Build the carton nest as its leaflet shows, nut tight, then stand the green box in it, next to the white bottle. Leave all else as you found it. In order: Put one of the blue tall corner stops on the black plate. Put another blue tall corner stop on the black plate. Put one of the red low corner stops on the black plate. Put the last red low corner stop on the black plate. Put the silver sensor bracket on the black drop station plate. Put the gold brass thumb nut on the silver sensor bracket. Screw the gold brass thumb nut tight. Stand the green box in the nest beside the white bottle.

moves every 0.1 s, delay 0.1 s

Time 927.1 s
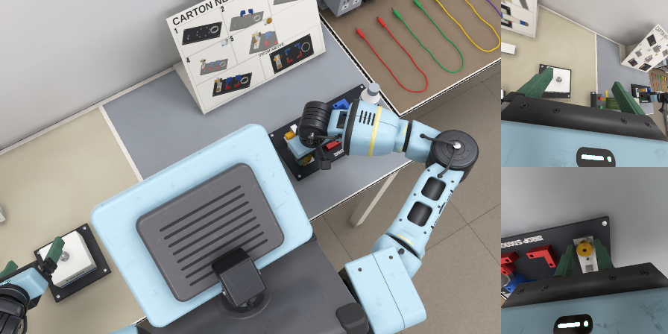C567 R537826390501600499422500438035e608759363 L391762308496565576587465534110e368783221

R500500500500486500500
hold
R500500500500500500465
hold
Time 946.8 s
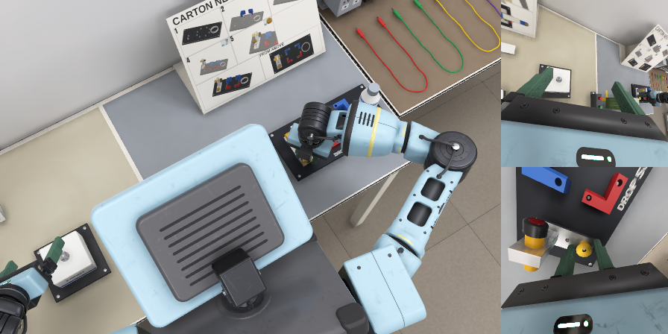C567 R537826390502600499592498461035e608761363 L391762308496565576587465534110e368783221

R500500500500447500500e501496500
R501499500500447500500
R500499500500448500500
R500500500500456500500
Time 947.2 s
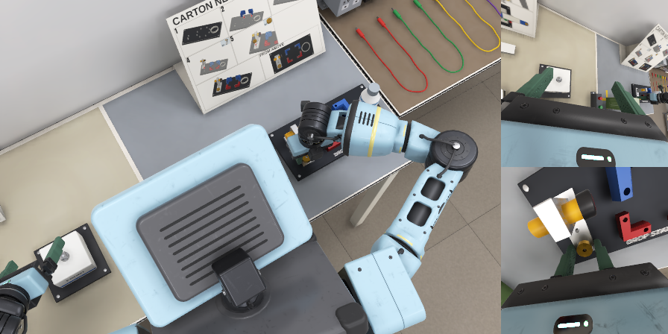C567 R537826390501600500589499546035e608760363 L391762308496565576587465534110e368783221

R500501500500476500500
R500500500500493500500
hold
R500500500500500500465
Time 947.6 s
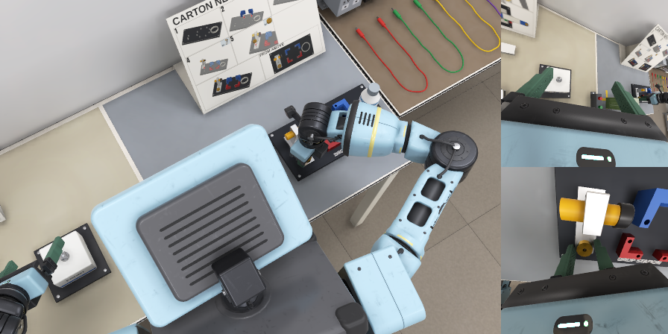C567 R537826390501600500563500578035e608761363 L391762308496565576587465534110e368783221

hold
hold
R500500500
R500500500500506500500
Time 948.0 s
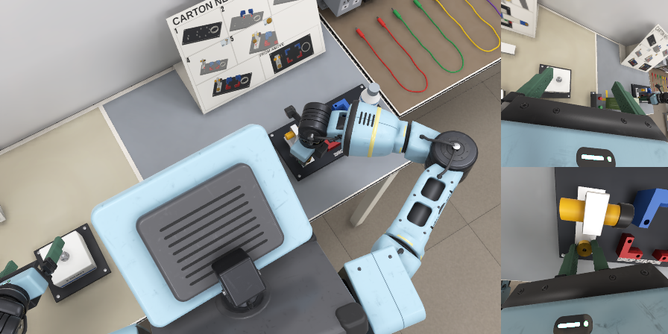C567 R537826390501600500563500578025e608761363 L391762308496565576587465534110e368783221

R500500500500518500500
R500500500500529500500e500498500
R500500500500533500500
R500500500500534500500
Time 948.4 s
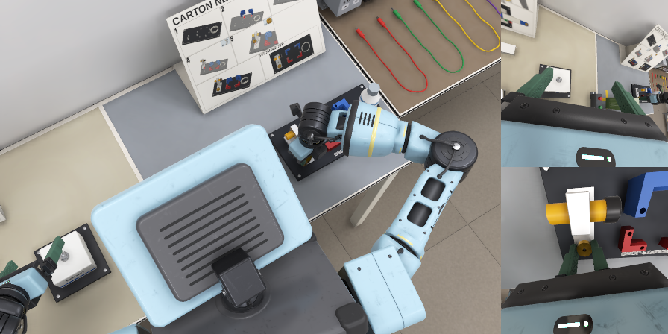C567 R537826390501600500580499560025e608760363 L391762308496565576587465534110e368783221

R500500500500533500500
R500500500500533500500
R500500500500533500500
R500500500500528500500e500498500
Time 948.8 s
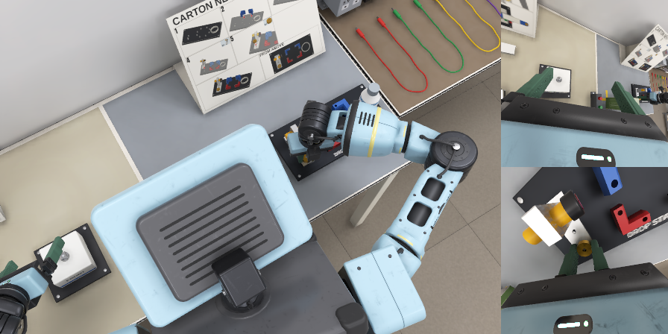C567 R537826390501600500599499516025e608761363 L391762308496565576587465534110e368783221

R500500500500516500500
hold
hold
R500500500500502500511
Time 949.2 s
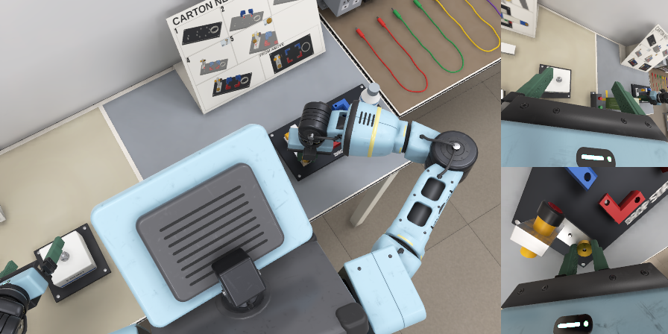C567 R537826390501600499600499491025e608760363 L391762308496565576587465534110e368783221

hold
hold
hold
hold
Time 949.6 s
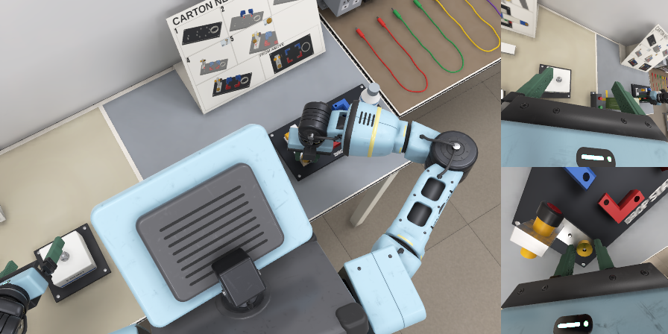C567 R537826390501600499599499490036e608761363 L391762308496565576587465534110e368783221

hold
R499487499e501499500
R496473496501499500503
R487464489504497500500
R478462482507494501508
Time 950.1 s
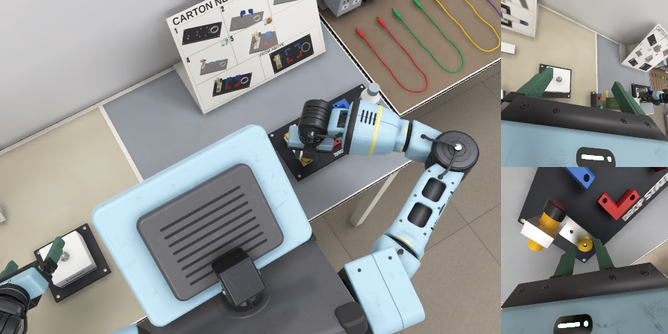C567 R537821389501600500599499490038e608760363 L391762308496565576587465534110e368783221

R473464476507492501500
R470465474507492501516
R469467474508492501500
R468470473509491502520e474480511
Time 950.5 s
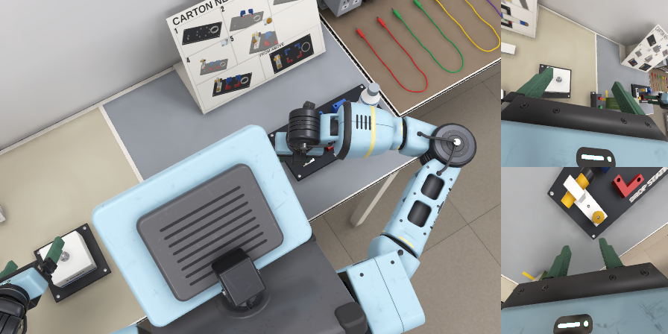C567 R526805380498599511600502500060e603754366 L391762308496565576587465534110e368783221

R467473471509490502500e471478511
R465474470509490502519e465477511
R464477470509491502500e460476510
R463480469509490502509
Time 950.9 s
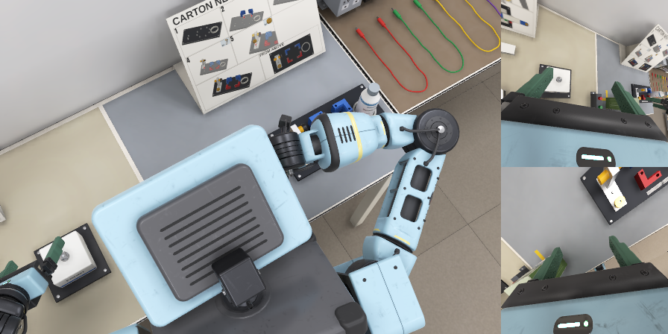C567 R513793369494597523599503513087e590744370 L391762308496565576587465534110e368783221

R462482468510489502500
R462486467510490502500
R461488467510490502500
R461491467510489502500e444478493
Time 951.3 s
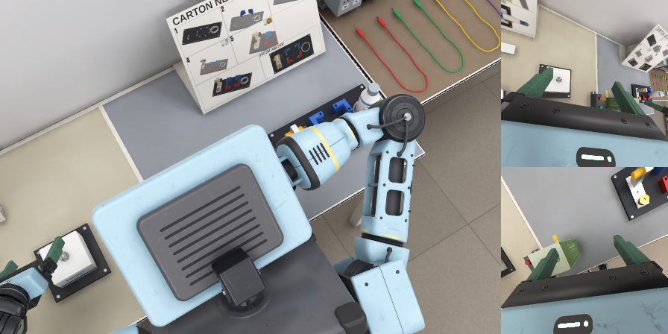C567 R497785355487593535596503528103e569734373 L391762308496565576587465534110e368783221

R464497471509490502500e449482490
R469504478508492502500e457490491
R480510490504495501500
R491514499
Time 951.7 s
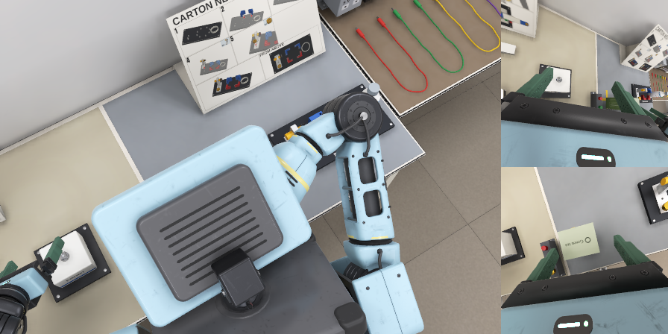C567 R480783340478585547590500543103e547727369 L391762308496565576587465534110e367783221

R498510503
R500504502500500501500
R501500500
hold
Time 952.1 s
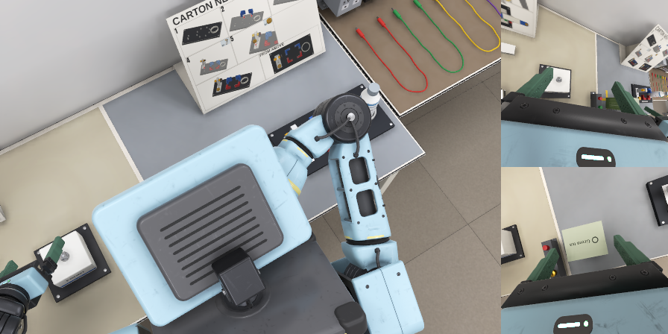C567 R478787341476585547589500545103e544729369 L391762308496565576587465534110e367783221

hold
hold
R498508503
R496516506
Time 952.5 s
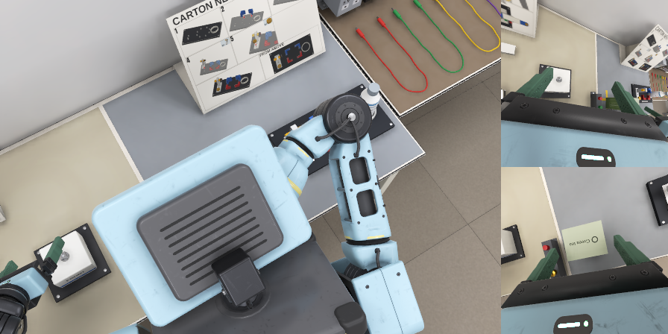C567 R478787340476585547589500545103e544729369 L391762308496565576587465534110e367783221

R496520507
R497519507
R497518506500499500500
R497518506
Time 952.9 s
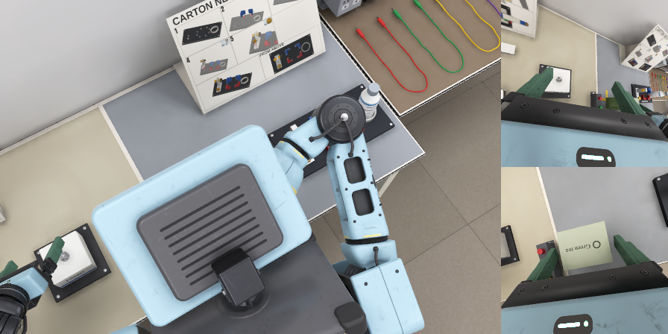C567 R476795343476585547589500545103e543734371 L391762308496565576587465534110e367783221

R498516505e498506501
R499512504e498504500
R499506502
hold
